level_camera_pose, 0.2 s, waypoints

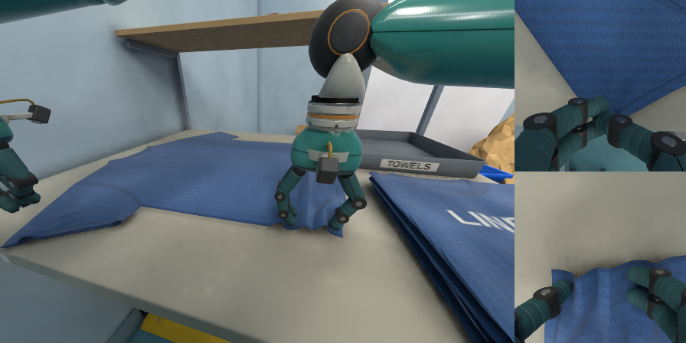R 91 190 221, 0 100 0, -97 0 26, 50, tips 0 -35 145, 12 33 146, -12 32 146. L -363 153 219, 1 100 0, 97 -1 -25, 0, tips 0 2 141, 12 0 144, -12 0 144. Base. Head 14 26. Camera 207, 0 43 90, 100 0 0
R523547305500600500403500526050t500500500i500500500m500500500 L409538305501600500597499475000t500500500i500500500m500500500 B500500500 E500500

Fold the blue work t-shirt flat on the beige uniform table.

R523548305500600500403500526041t500508499i500494500m500494500 Lt500507503i500496502m500496502 E499500
